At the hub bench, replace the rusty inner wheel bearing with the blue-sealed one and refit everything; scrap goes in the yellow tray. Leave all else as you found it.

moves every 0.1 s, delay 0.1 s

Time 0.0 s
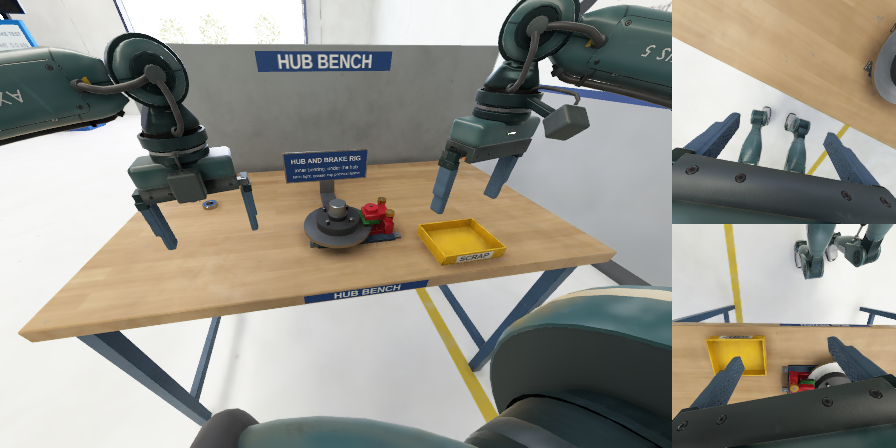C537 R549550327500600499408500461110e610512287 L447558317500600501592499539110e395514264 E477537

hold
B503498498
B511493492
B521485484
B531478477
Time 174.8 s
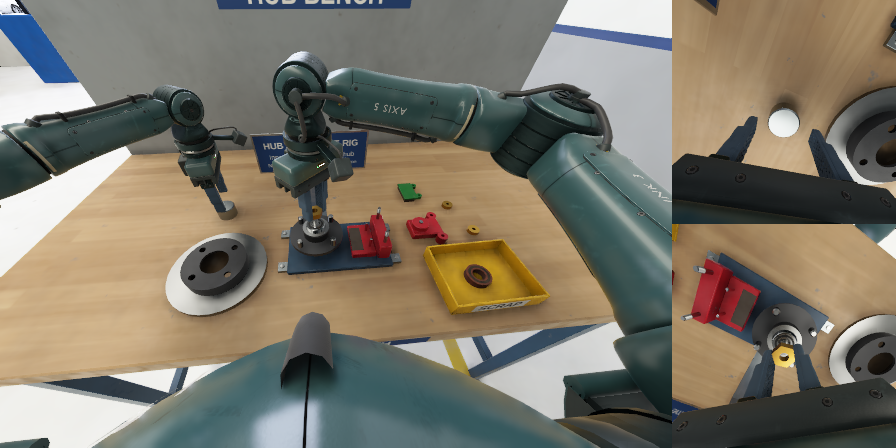C546 R485575326500600500433500425026e559531315 L424590356500600500528500404068e391535289 E495546

hold
hold
R501504500500498500500
R501508500500495500500
R500508500500489500500
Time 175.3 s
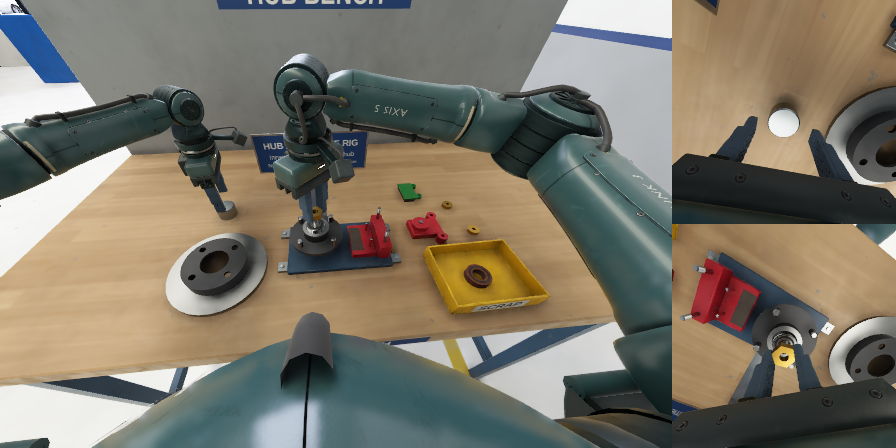C546 R486576326500600500435500424026e559531315 L424590356500600500528500404068e391535289 E495546

R500504500500484500500
R500503500500482500500
R500503500500482500500
R500503500500482500500
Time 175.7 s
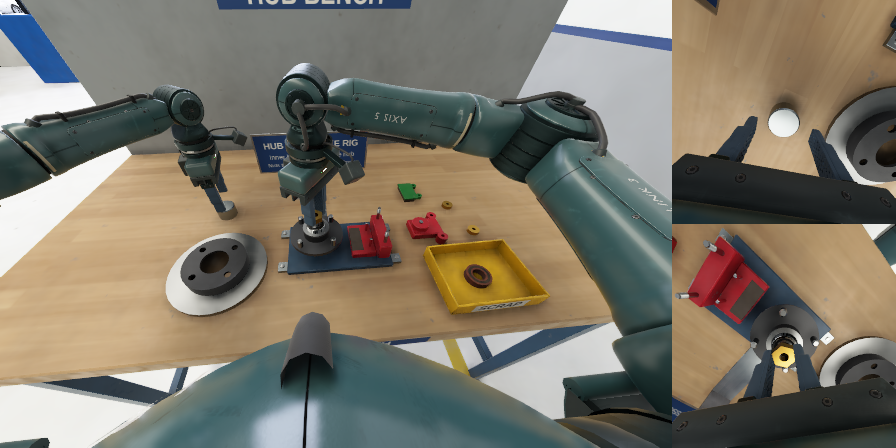C546 R486578326500600501452500412026e560533315 L424590356500600500528500404068e391535289 E495546

R500503500500484500500
R500504500500491499500
R500505500500501499500
R501503500500523500500e501499500
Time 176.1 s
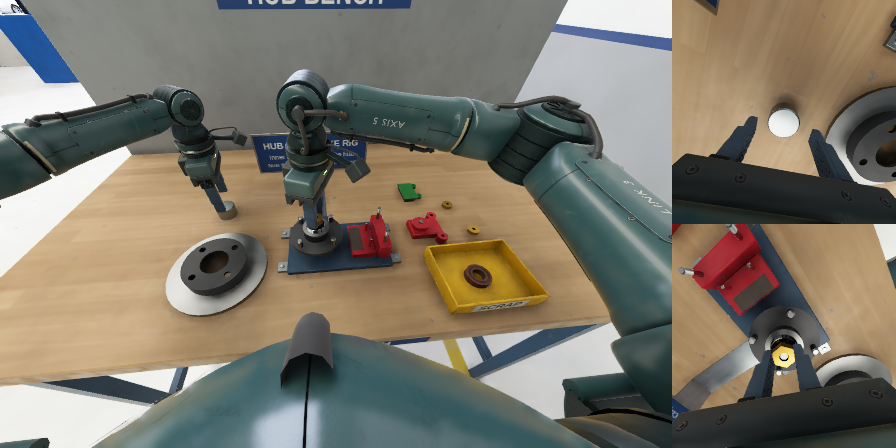C546 R485580326500600500472500404026e559534315 L424590356500600500528500404068e391535289 E495546

R501503500500544500500
R501503500500554501500
R501503500500556501500
R501503500500556501500
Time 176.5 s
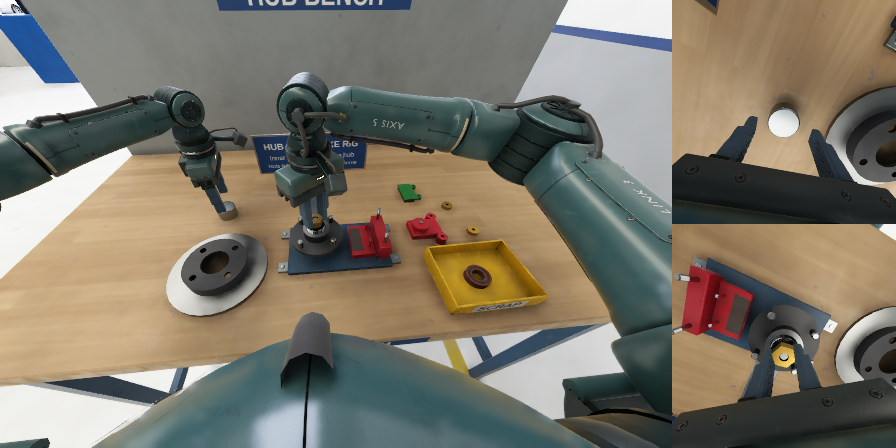C546 R485581326500600500420500440026e559534315 L425591356500600500528500404068e391535289 E495546

R501503500500556501500e503495499
R501503500500556501500
R501502500500557501500
R501502500500557501500
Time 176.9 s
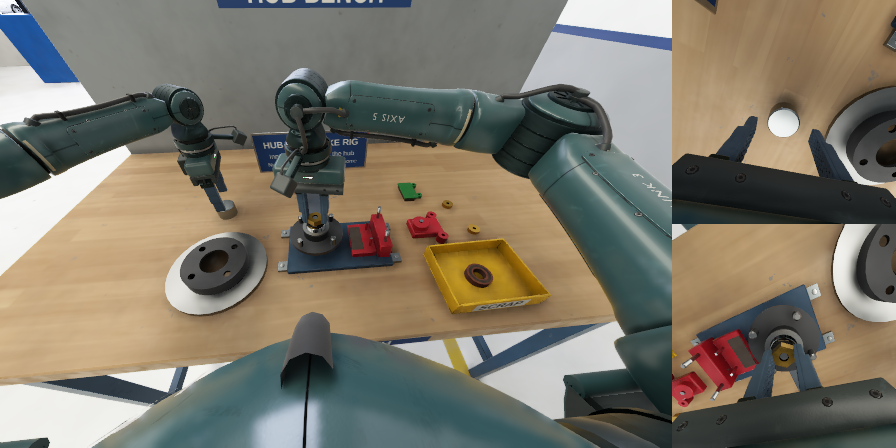C546 R485580326501600500402501519026e559531315 L424590356500600500528500404068e391535289 E495546

R501502500501556501500
R501502500501556501500
R501502500501556501500
R501502500501556501500
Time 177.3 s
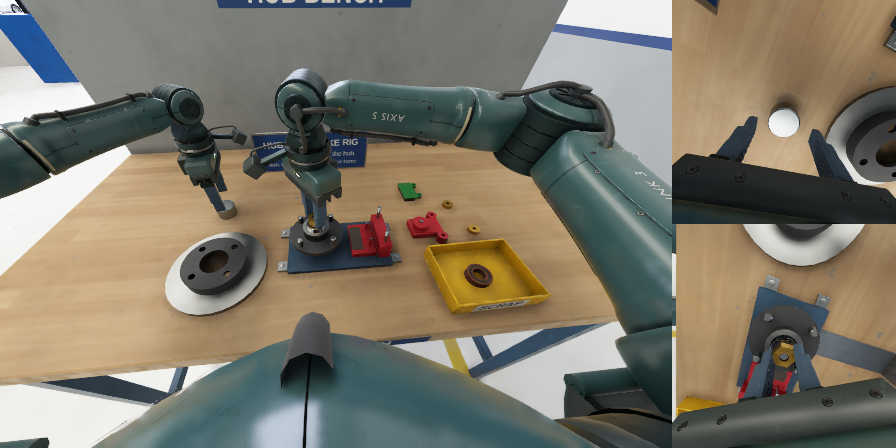C546 R485580326501600499448501586026e559530315 L424590356500600500528500404068e391535289 E495546

R501502500501556501500
R501502500501557501500
R501502500501557501500
R501502500501556501500
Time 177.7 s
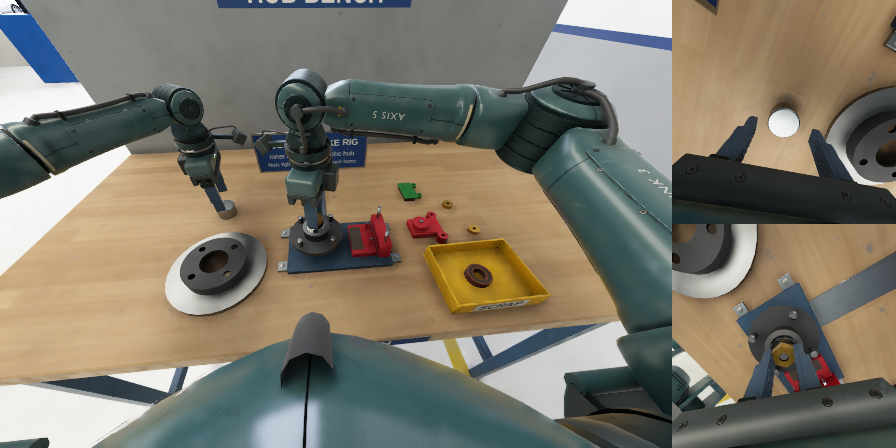C546 R485580326501600499519501598026e559529315 L424590356500600500528500404068e391535289 E495546

R501502500501556501500
R501502500501556501500
R501502500501556501500
R501502500501556500500
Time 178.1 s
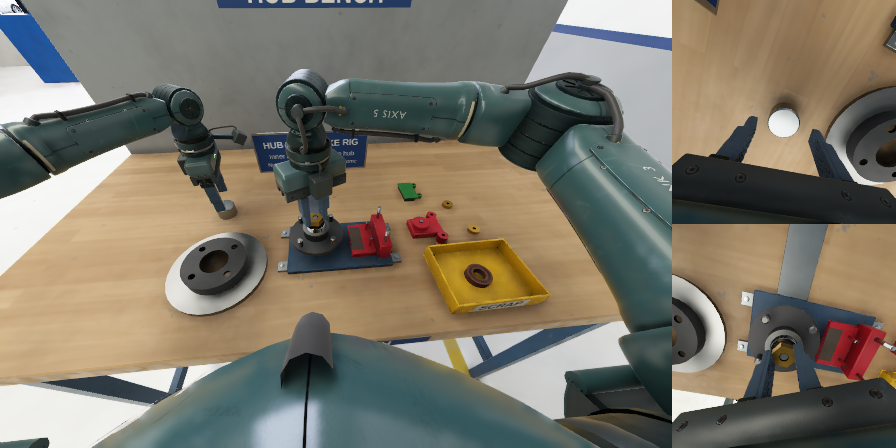C546 R485580326500600499591500542026e559528314 L424590356500600500528500404068e391535289 E495546

R501502500501556500500e502492499
R501502500501556500500
R501502500501557500500
R501502500501557500500
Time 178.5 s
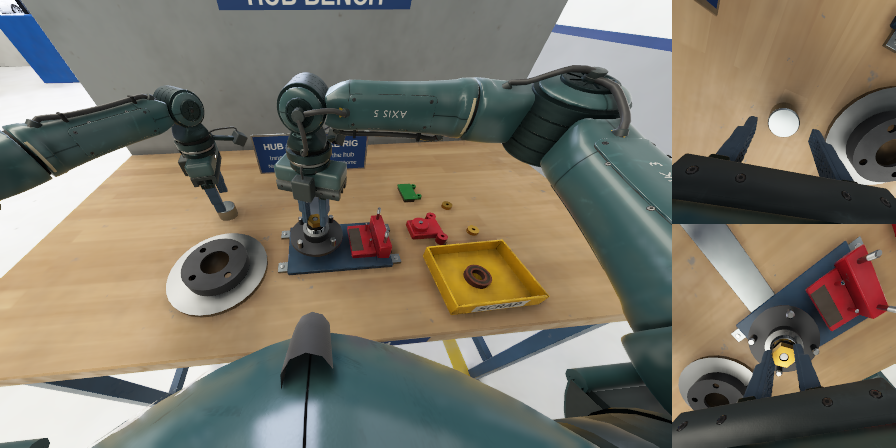C546 R485581326500600499592500461026e560526314 L424590356500600500528500404068e391535289 E495546

R501502500501556500500
R501502500501556500500
R501502500501552500500
R501502500501533500500
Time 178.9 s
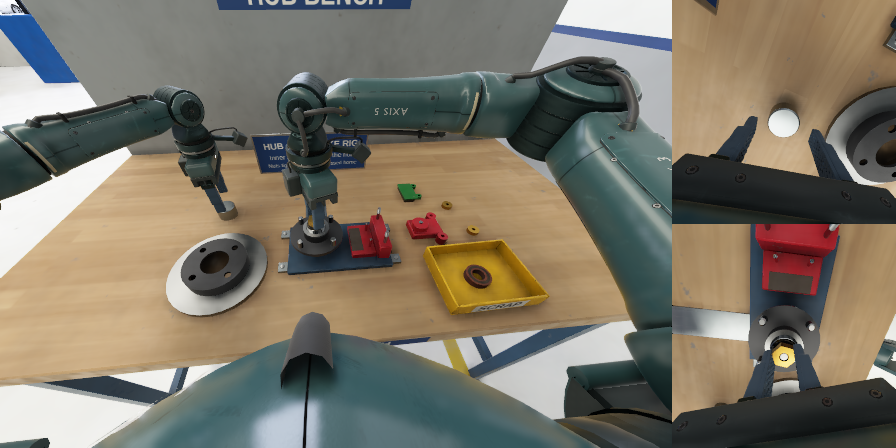C546 R485581326500600499533499406026e560524314 L424590356500600500528500404068e391535289 E495546

hold
R501502500501503500500
hold
hold
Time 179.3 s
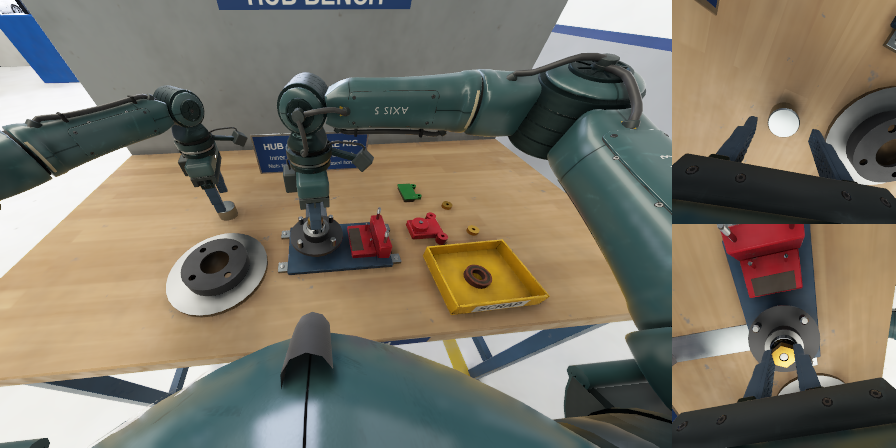C546 R485581326500600499515499401026e560523314 L424590356500600500528500404068e391535289 E495546

R500500500500500500500
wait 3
R501501500501478500521
R501501500501456500500
R501501500501448500500
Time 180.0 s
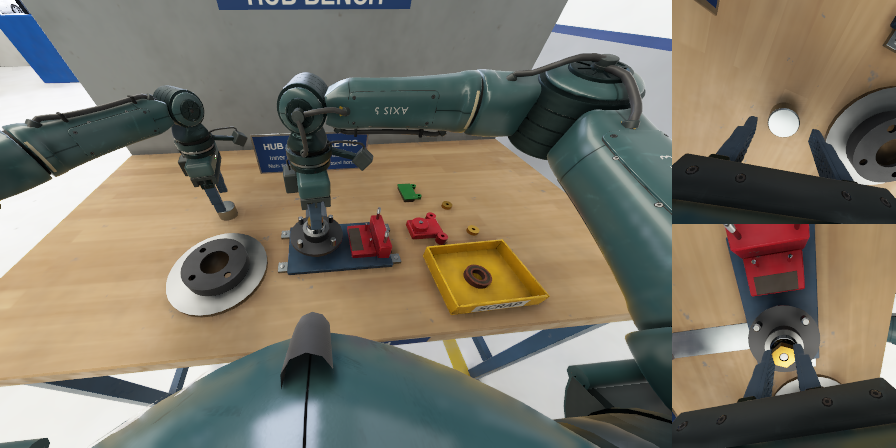C546 R485581326500600500519500402026e560523314 L424590356500600500528500404068e391535289 E495546

R500501500501447499500
R500501500500447499500
R500500500500447500500
R500500500500447500500
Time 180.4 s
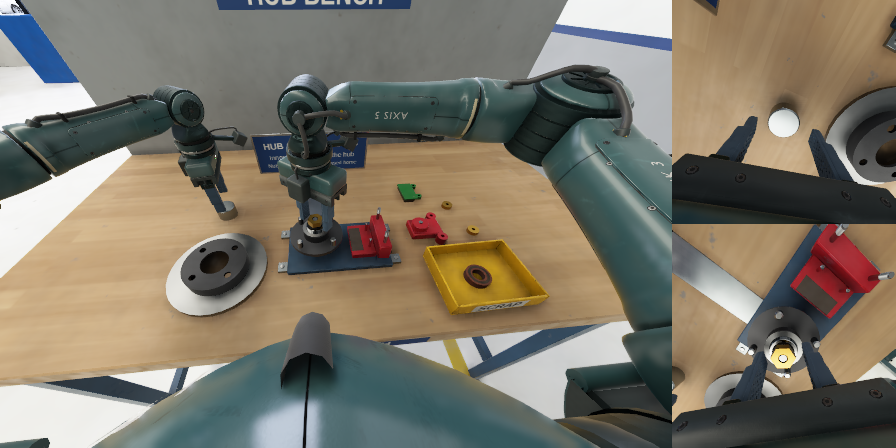C546 R486581326500600500583500444047e560526314 L424590356500600500528500404068e391535289 E495546

R500500500501447499500
R500499500501447499500
R500499500500447500500
R500500500500447500500
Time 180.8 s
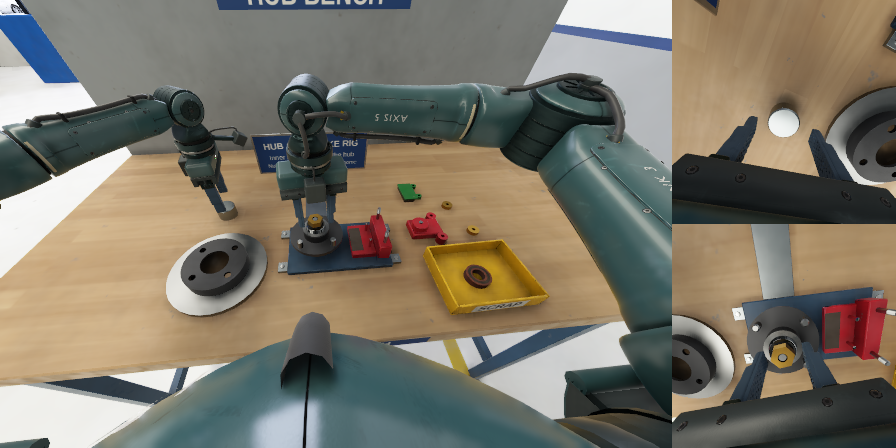C546 R486581326500600500595500531047e560528314 L424590356500600500528500404068e391535289 E495546

R500501500500447499500
R500500500500447499500
R500500500500447500500
R500500500500448500500
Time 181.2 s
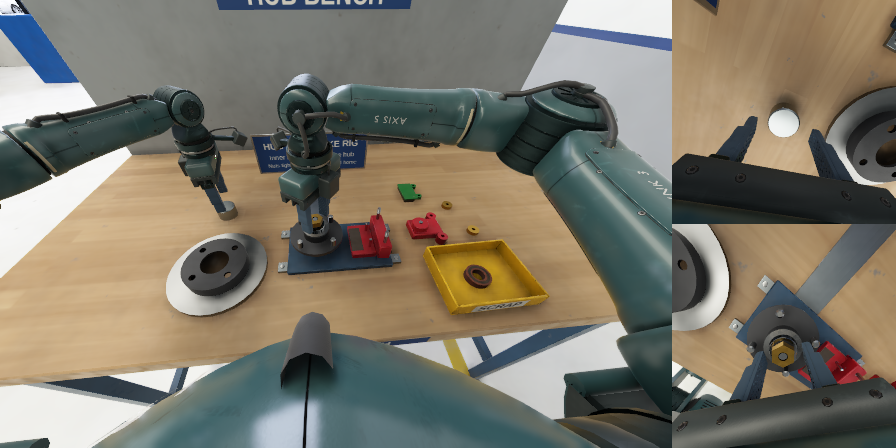C546 R486581326500600500544500590047e560530315 L424590356500600500528500404068e391535289 E495546

R500500500500448500500
R500500500500447499500
R500500500500447499500
R500500500500447500500
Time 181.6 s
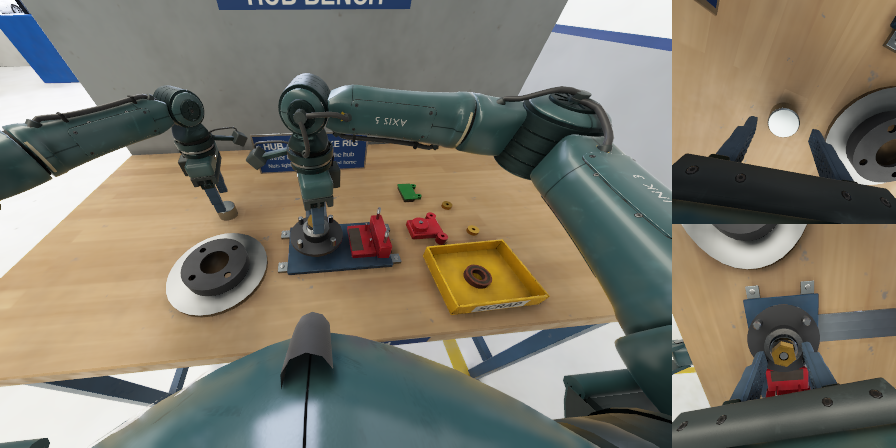C546 R486581326500600500466500594047e560531315 L424590356500600500528500404068e391535289 E495546

R500500500500447500500
R500500500501447500500
R499500500501447500500
R500500500500447499500
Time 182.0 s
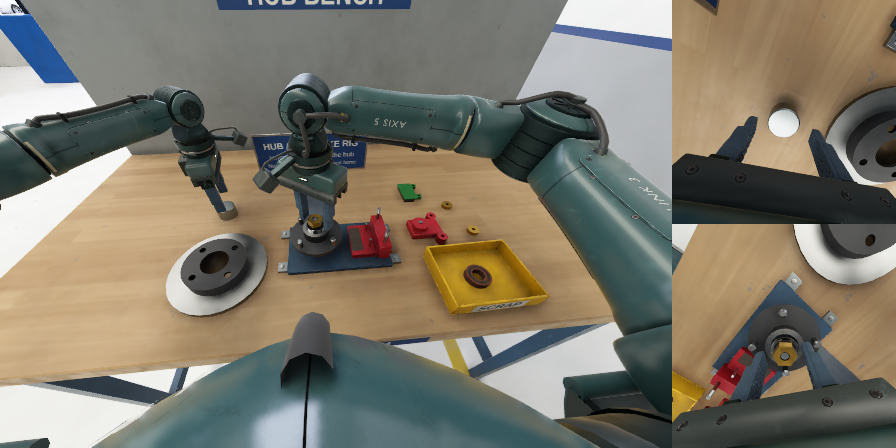C546 R486581326500600500408500540047e560533315 L424590356500600500528500404068e391535289 E495546

R500500500500447499500
R500500500500447499500
R500500500500451499468
R500500500500470500500
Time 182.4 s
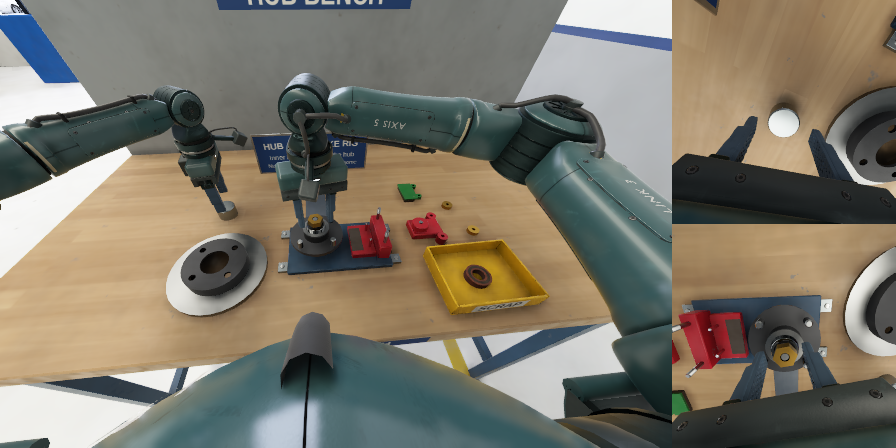C546 R486581326500600500408500462047e560534315 L424590356500600500528500404068e391535289 E495546

R500500500500493500500
R500500500500521500500
R501500501500543500500
R501500501500552500500e502494499
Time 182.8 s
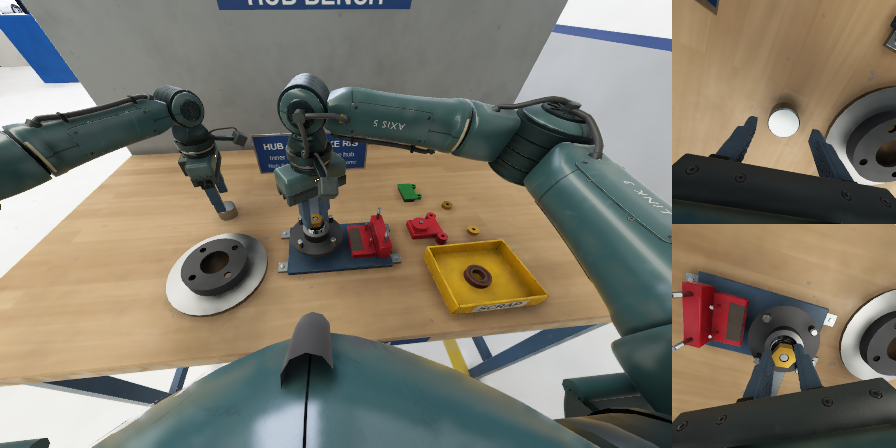C546 R485581326500600500413500450027e560534315 L424590356500600500528500404068e391535289 E495546

R501500501500553500500
R501500501500553500500
R501500501500554501500
R502500501500554501500
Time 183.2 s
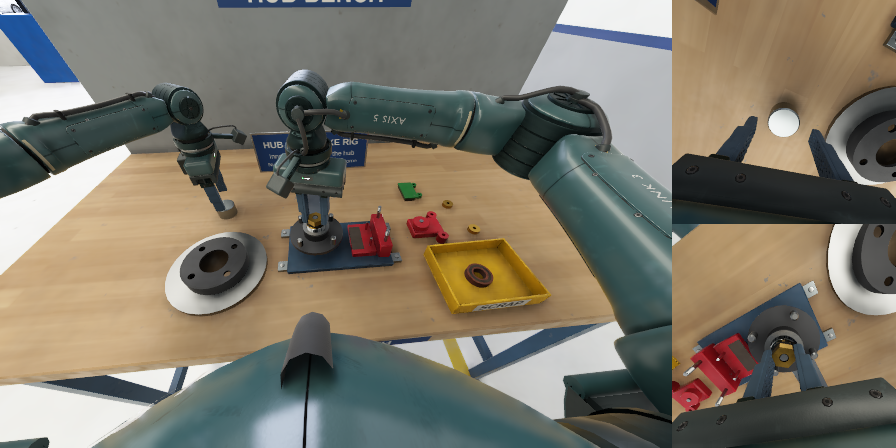C546 R485580326500600500403500526027e559531315 L424589356500600500528500404068e391535289 E495546

R502500501500554501500
R502500501500554500500
R501500500500553500500
R501500500500553500500
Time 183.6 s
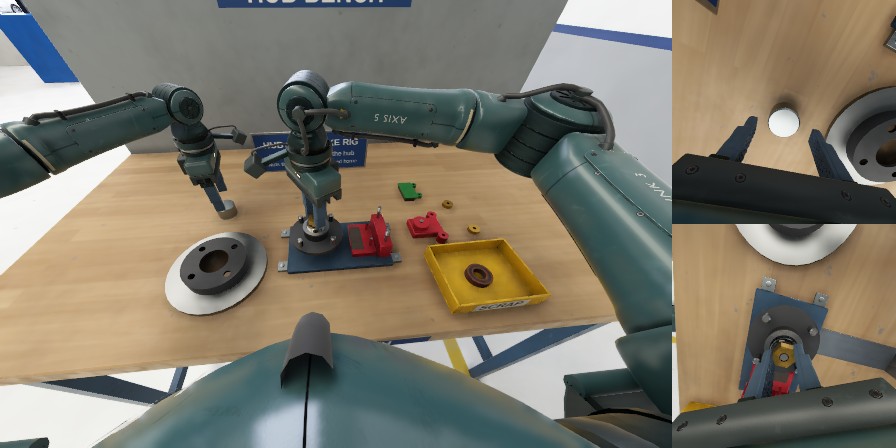C546 R485580326500600500444500583026e560530315 L425589356500600500528500404068e391535289 E495546

R502500500500553500500
R502500500500554501500
R502500500500554501500
R501500500500553501500
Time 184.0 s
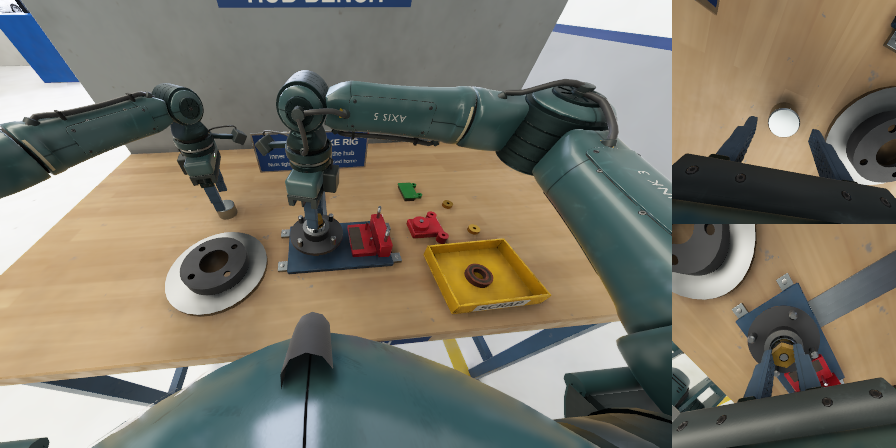C546 R486580326500600500530500595026e560529315 L425590356500600500528500404068e391535289 E495546

R501500500500553501500
R501500500500554501500
R502500500500554501500
R502500500500553501500
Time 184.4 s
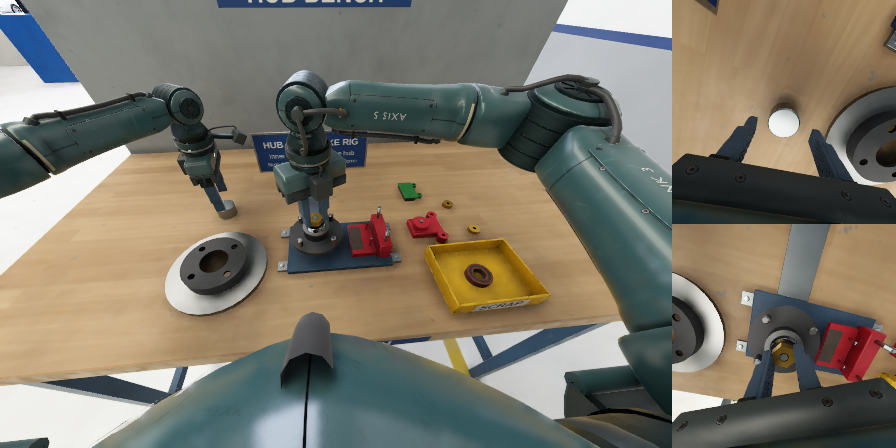C546 R485580326500600500590500544026e560528314 L425590356500600500528500404068e391535289 E495546

R501500500500553501500e502491499
R501500500500554501500
R501500500501554501500
R501500500501553501500
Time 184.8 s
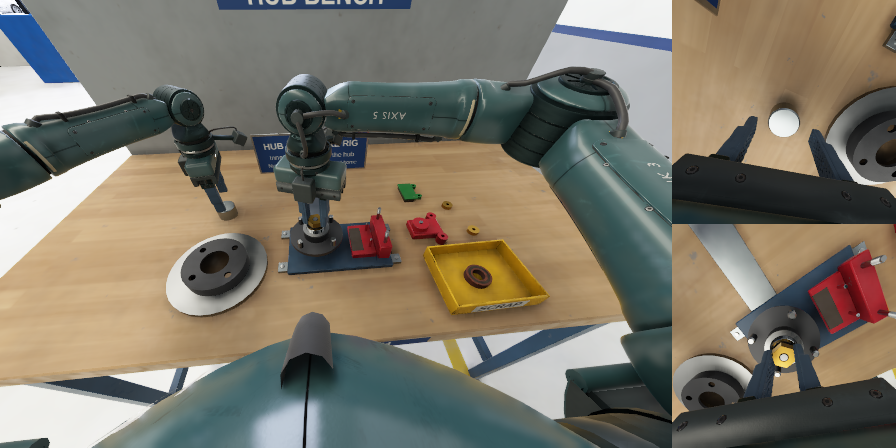C546 R485581326501600500597499476026e559526314 L425590356500600500528500404068e391535289 E495546

R501500500501553501500
R501500500501554501500
R501499500501550501500
R501499500501531501500
